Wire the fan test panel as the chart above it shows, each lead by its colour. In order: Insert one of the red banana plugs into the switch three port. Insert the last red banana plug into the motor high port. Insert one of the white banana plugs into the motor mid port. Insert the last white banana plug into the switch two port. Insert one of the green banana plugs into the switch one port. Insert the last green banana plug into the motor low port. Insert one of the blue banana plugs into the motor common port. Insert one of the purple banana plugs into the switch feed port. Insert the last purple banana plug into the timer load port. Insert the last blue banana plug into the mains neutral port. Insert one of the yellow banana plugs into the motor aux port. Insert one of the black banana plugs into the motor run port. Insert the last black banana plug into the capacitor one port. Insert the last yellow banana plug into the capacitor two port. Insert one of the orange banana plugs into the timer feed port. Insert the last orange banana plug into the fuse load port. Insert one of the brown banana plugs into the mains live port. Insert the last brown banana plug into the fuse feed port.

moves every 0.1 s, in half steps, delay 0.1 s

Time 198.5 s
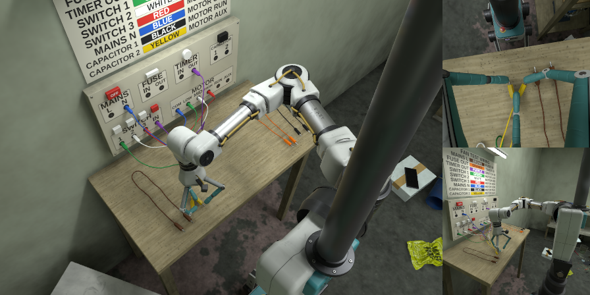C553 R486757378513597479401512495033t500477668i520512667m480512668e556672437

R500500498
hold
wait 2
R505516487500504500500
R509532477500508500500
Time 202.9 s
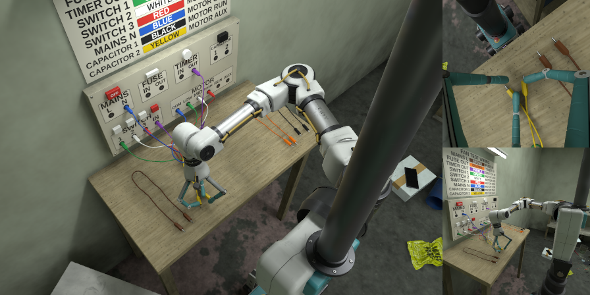C553 R490762382510597476406517530033t500477668i520512667m481511668e563673439

R500520490
R499518496
R495512497
R489506496
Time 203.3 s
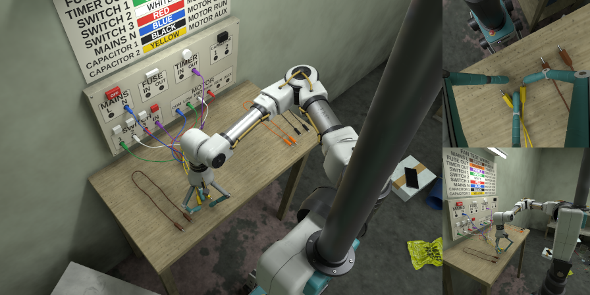C553 R489765381506597477404512525032t500477668i520512667m481511668e564674439

R477502491
R467498489
R462498486
R462498486m499501500
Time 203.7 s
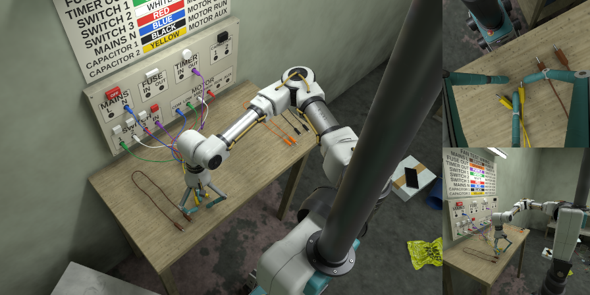C553 R485765380506597477404512526032t500477668i520512667m481510668e560675438

R466498489
R473496492m500502500
R486486497500502498500
R499474506499506494500
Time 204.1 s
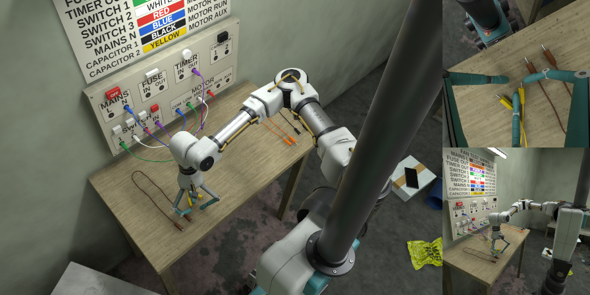C553 R481765379506597477404512526033t500477668i520512667m481512667e556676437

R511464525496526471500
R520462543494548448500m500499500
R527470559496558432500
R530478563498558432500e458482487
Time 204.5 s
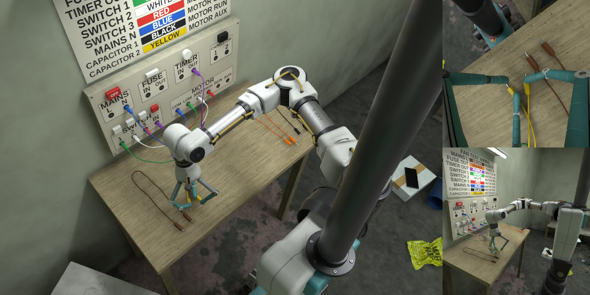C553 R484760384521594472415532543033t500477668i520512667m481511667e553672436

R529486557499542447500e471488490
R526492544501528464500
R519496528
R511498515502506490500
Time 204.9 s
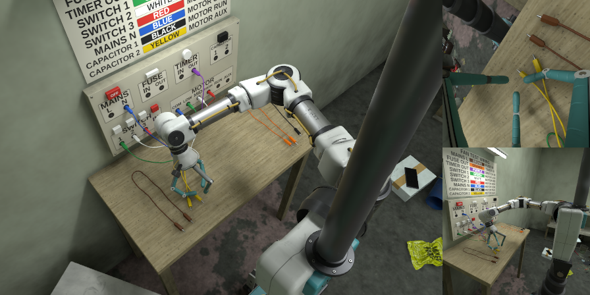C553 R489758392537586466435550557033t500477668i520512667m481511667e549671435

hold
hold
hold
hold
R493498484497494505500
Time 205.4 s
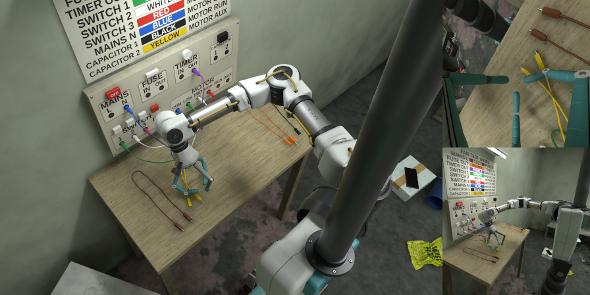C553 R490758393538586466437551558033t500477668i520512667m481511667e549671435

R486498469493484513500
R481500453489466524500
R480500447485450536500
R482502449481436545500
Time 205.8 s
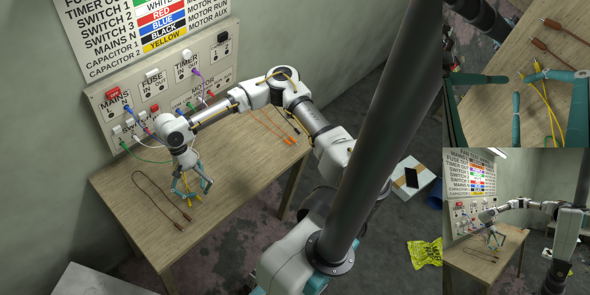C553 R488758389535587466427548549033t500477668i520512667m481511667e549671435

R487504454479428551500
R489508463479428551500e534522511
R493512472482432547500
R495518483489452533500
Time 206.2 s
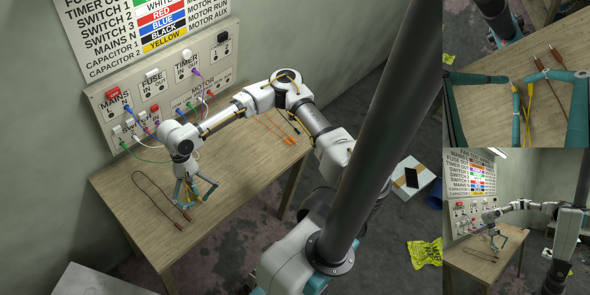C553 R485760382524592468405530513033t500477668i520512667m481511667e552675435

R498522491494472519500
R499522494
R501518496
R504510501
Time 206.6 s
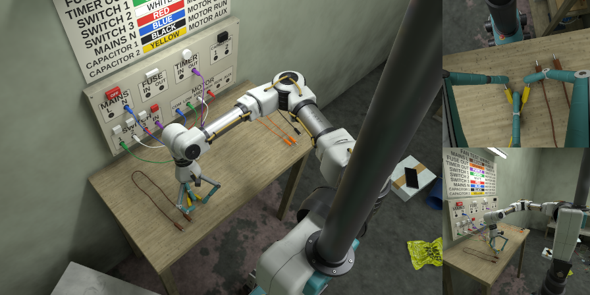C553 R484763381519593468402519496032t500477668i520512667m481511667e555678436

R509506506
R514504511m499501501
R520504514m498500502
R521502517m496499502
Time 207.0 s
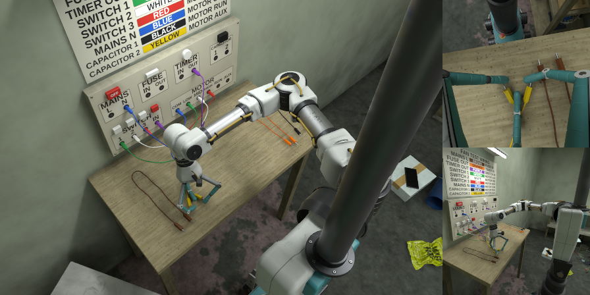C553 R485764382518593469402518495031t500477668i520512667m484512666e556678437

R520500514
R512492511m494499503
R507482507499506496500
R500474510503524484500m494499502
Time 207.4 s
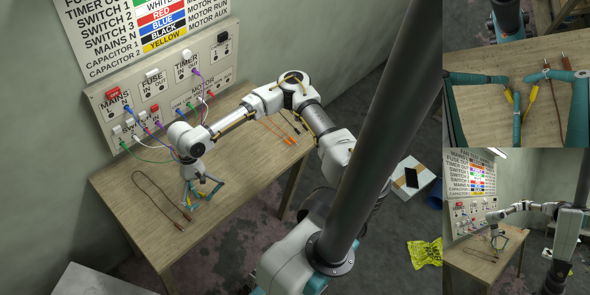C553 R488763384519593469402518495033t500477668i520512667m480511668e559678437

R495470515508546471500
R490472520513568458500m501500499e457470489
R489478524517578448500m503501499
R488486528519580447500
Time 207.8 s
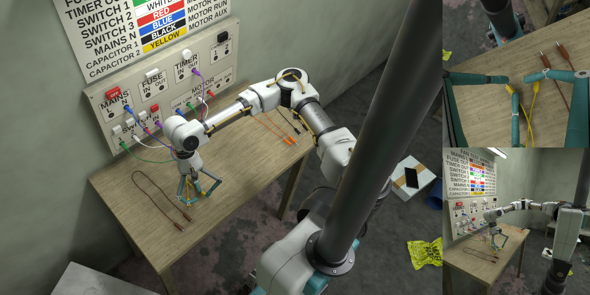C553 R487759387526591467410535525033t500477668i520512667m479511668e554674436

R489490533521574449500
R491496533518558461500
R492496529514540472500
R494498519509524484500
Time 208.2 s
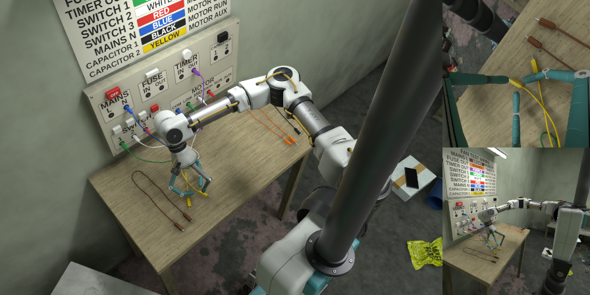C553 R486758392535587464434550556033t500477668i520512667m480512668e548672434

R498500510
hold
hold
hold
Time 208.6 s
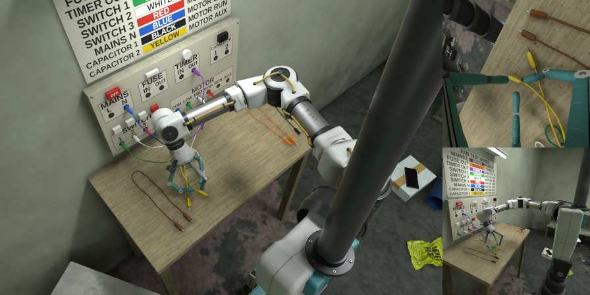C553 R486758394537586464439551561033t500477668i520512667m480512668e547671434

hold
R510512490500488500500t500505500i496498500m505497500
R522524484500476502500
R526534481502472502500t500505500i496497500m505497500
R522534484502474502500t500505500i496497500m505497500
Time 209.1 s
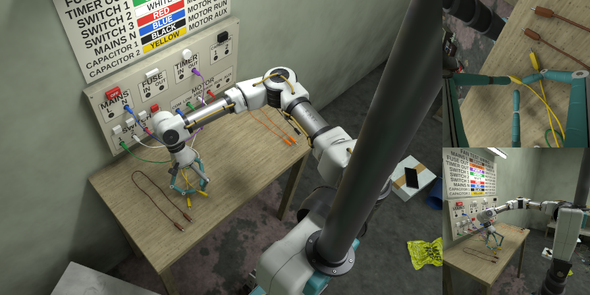C553 R488761393539586467434551555023t500482668i516509667m485509668e547673434

R513526488t500505500i496498500m505497500
R506520493t500505500i496498500m505497500
R503514495t500505500i496498501m505497500
Rt500505500i501501500m500500499e496500499
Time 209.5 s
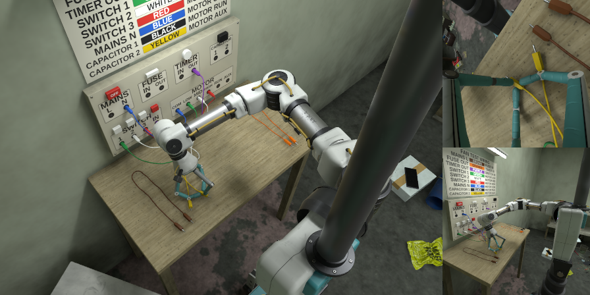C553 R490764392540587471430550551012t500488668i512506667m490505668e546675433

R503508496t500505500
Rt500505500
Rt500505500
Rt500505500
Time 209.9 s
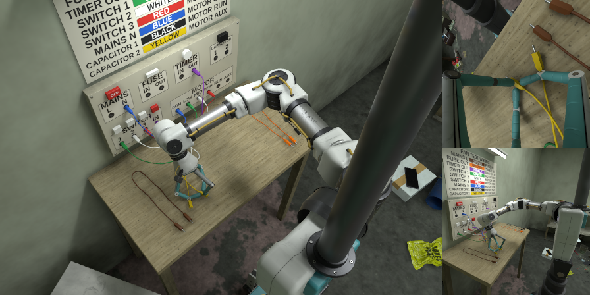C553 R490764392540587471430550551012t500490668i513507667m489506667e546674433

hold
R500508498t500505500
R500504498
R500496498t500502500
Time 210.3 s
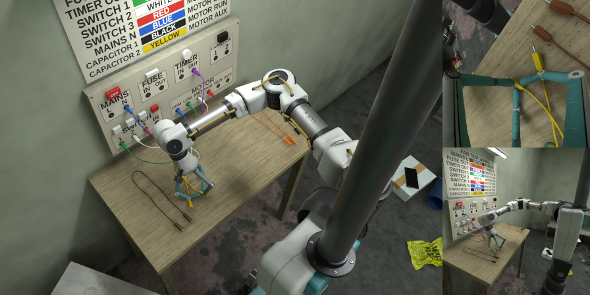C553 R490764392540587471430550551012t500490668i513507667m489506667e546674433

R500486498t500503498i497499499m504498498
R500474498t500506496i493496497m508496496
R500462498t500507495i491495495m510495494
R501456496t500506496i490495495m510495494
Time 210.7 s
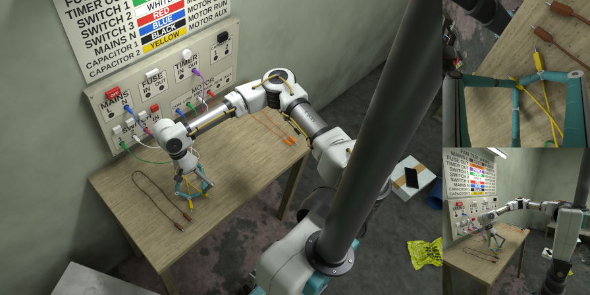C553 R490762392541587471430550551006t500496664i513505666m490504667e547672434

R501466496
Rt500502499m510497495
hold
hold
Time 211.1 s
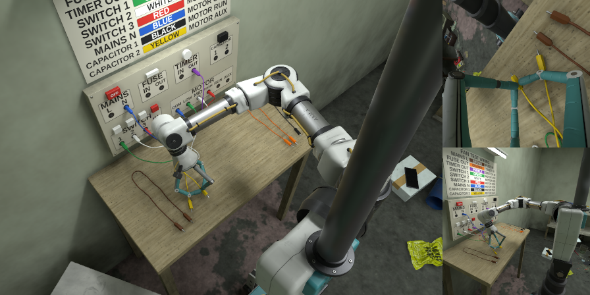C553 R490758392541587471430550551003t500498663i512505666m491501666e547670434

hold
hold
R508474500498494502500
R522448504493484505500
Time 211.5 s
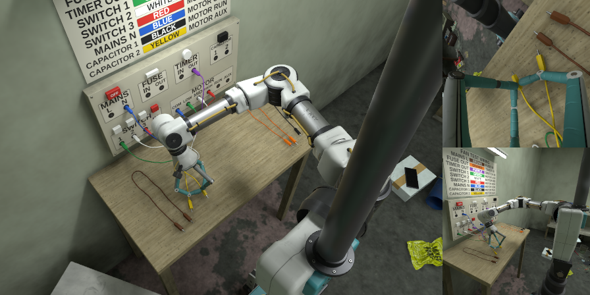C553 R491757392541586471430550550003t500498663i512506666m491500666e547670434

R538426526481460514500
R549418549471434523500e569474522
R556424575463414531500e583482525
R557432591462402537500e591488523
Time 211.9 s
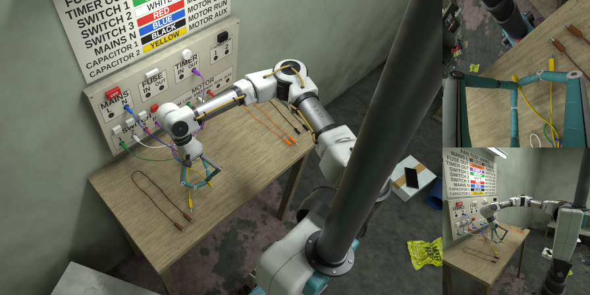C553 R497746398540587471414547522003t500498663i512506666m491500666e556666437

R557442599469396543500e604496521
R556452605478394549500e613498519
R554458605487394553500e622498515
R554464607495392554500e633500509
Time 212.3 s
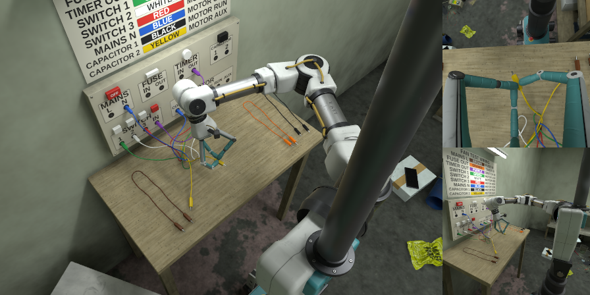C553 R505738415531592478409523466003t500498663i511506666m491500666e573665440

R549468608505392554500e635502501
R549472608514392552500
R547476610523392548500t500503500i490495495m510499496
R547480612530392545500i494497498
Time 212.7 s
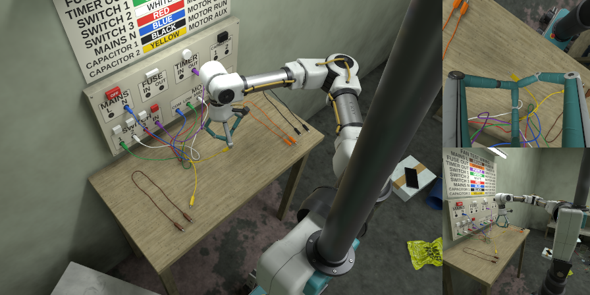C553 R511735431514599492433504426000t500498663i507504664m493502665e589665441

R544482613539392541500t500497504i501501503m501502502
R544486615545392538500t500499504i498499503m504500502
R541490619554396534500
R534492603552412525500i496497500m506499500
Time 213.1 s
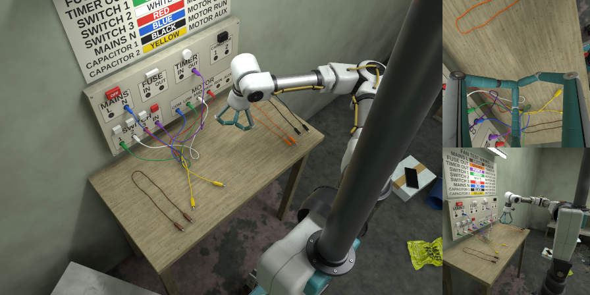C553 R516733453486598515489514402000t500497667i507504669m492503669e618669434

R523494568538442516500i498499498m504500498
Rt500503499i496498497m506498496
Ri496498497
R500498500504496501500
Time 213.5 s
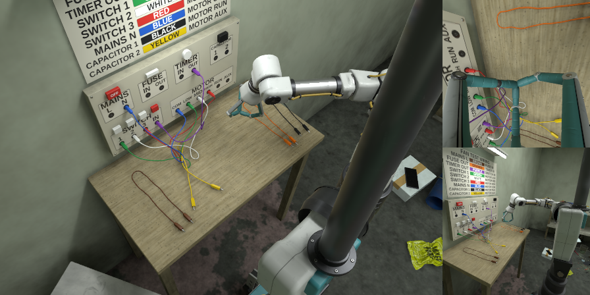C553 R518732463474593526512530405000t500498667i507504668m493503669e627670430

Rt500502499
Rt500501499m505499497
R498496498
R500498498
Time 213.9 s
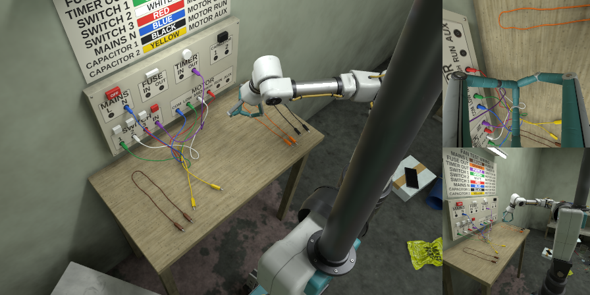C553 R519732463474593526513530406000t500498667i506504668m493503669e628670430

Rt500501499
Rm504499497
hold
R499496496t500501499i497498498
